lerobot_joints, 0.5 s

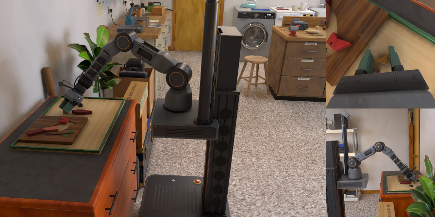R joints 12 54 87 -100 -39 -123, 665 -11 44, 53 52 -67, 70 -72 0, 38. Torso joints 444. Base. Camera 47 1514 755, 5 -91 -41, -100 -7 1
{"j1.pos": 12.1, "j2.pos": 54.0, "j3.pos": 86.6, "j4.pos": -99.9, "j5.pos": -38.8, "j6.pos": -122.6, "grip.pos": 40, "t1.pos": 443.9, "forward.pos": 0.0, "left.pos": 0.0, "turn_left.pos": 0.0}

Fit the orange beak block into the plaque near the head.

{"j1.pos": 12.1, "j2.pos": 53.0, "j3.pos": 86.9, "j4.pos": -100.7, "j5.pos": -39.0, "j6.pos": -121.7, "grip.pos": 24, "t1.pos": 443.9, "forward.pos": 0.0, "left.pos": 0.0, "turn_left.pos": 0.0}
